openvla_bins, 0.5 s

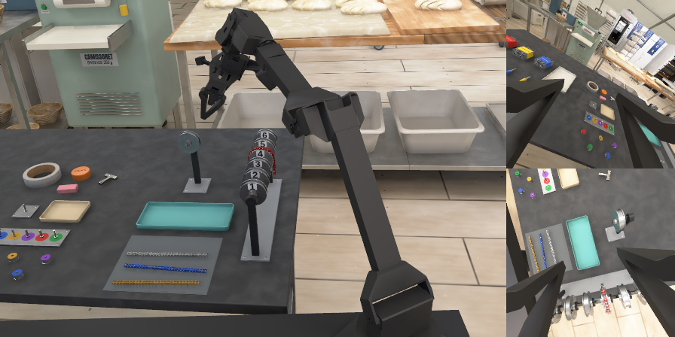R -92 -129 1111, -36 76 55, 14 -53 83, 66. L -745 2 898, 8 -31 95, 95 -26 -17, 66. Camera 1525, -7 -86 -50

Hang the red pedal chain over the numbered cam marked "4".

127 120 124 132 125 133 255 128 128 128 128 128 128 255
